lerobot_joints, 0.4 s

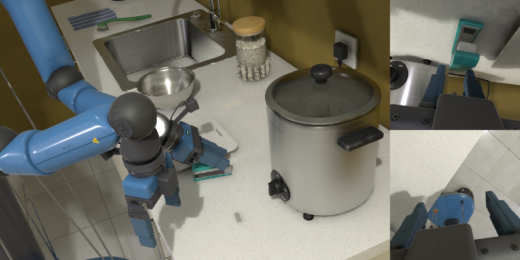R joints -5 34 80 0 -114 5, 617 -165 129, 0 0 -100, 0 -100 0, 94. L joints -24 11 86 -41 -67 -121, 618 123 47, 67 36 -64, -47 88 0, 32. Torso joints 785. Camera 1003 -679 726, -40 73 -55, 91 38 -15
{"right_j1.pos": -5.4, "right_j2.pos": 34.1, "right_j3.pos": 79.6, "right_j4.pos": 0.0, "right_j5.pos": -113.7, "right_j6.pos": 5.3, "right_grip.pos": 100, "left_j1.pos": -24.1, "left_j2.pos": 10.9, "left_j3.pos": 85.9, "left_j4.pos": -41.3, "left_j5.pos": -67.1, "left_j6.pos": -121.3, "left_grip.pos": 34, "t1.pos": 785.0}

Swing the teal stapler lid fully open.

{"right_j1.pos": -5.4, "right_j2.pos": 34.1, "right_j3.pos": 79.6, "right_j4.pos": 0.0, "right_j5.pos": -113.7, "right_j6.pos": 5.3, "right_grip.pos": 100, "left_j1.pos": -23.7, "left_j2.pos": 11.2, "left_j3.pos": 84.5, "left_j4.pos": -41.4, "left_j5.pos": -66.1, "left_j6.pos": -120.9, "left_grip.pos": 0, "t1.pos": 785.0}
